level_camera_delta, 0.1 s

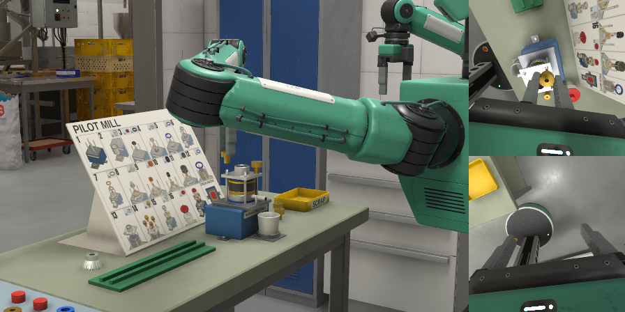R 439 136 1860, 0 100 0, 69 0 72, 110. L -17 245 1502, 0 100 0, -52 0 85, 24. Camera 440, 0 17 99, 100 0 0

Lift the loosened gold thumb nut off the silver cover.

R500500500500500500500 L516465507500525500477
